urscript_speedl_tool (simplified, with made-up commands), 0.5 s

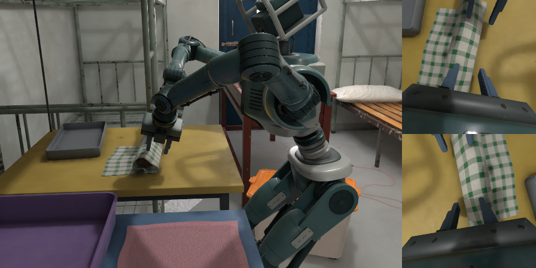R -139 384 1248, -21 89 -41, -97 -25 -3, 43. L -136 383 1115, -23 82 52, 97 24 4, 43. Base. Camera 444, 0 29 96, 100 2 0

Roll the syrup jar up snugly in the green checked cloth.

right: speedl(in_tool([-0.009, 0.120, 0.019, 0.00, 0.00, 0.00]), a=5)
right: rq_move(156)
left: speedl(in_tool([-0.012, -0.121, 0.018, 0.00, 0.00, 0.00]), a=5)
left: rq_move(156)
set_base([0.000, 0.000, 0.000])
